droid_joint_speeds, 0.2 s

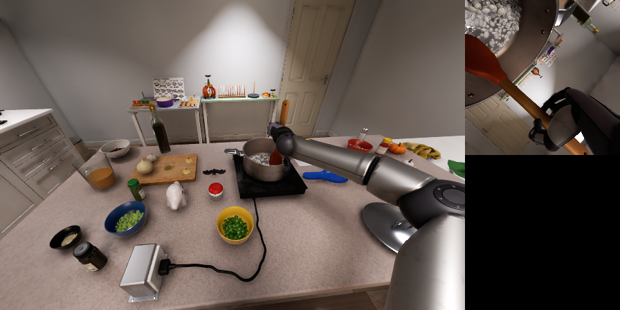R joints 127 46 51 88 -153 -41 10, 698 -272 1180, 67 -72 -18, 73 68 -1, 7, tips 14 25 90, 15 52 91, 5 38 53, -8 37 47. Torso joints 775. Base. Head -6 35. Camera 138 -11 1465, 81 -8 -58, -10 -99 0

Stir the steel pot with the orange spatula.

[-0.18, -0.23, -0.02, -0.57, 0.11, 0.34, -0.06, 1.00, 0.000, 0.000, 0.000, 0.000, 0.000, 0.000, 0.000, 0.000, 0.000, 0.000, 0.000, 0.000, 0.000, 0.000, 0.000, 0.00, 0.00, 0.00]
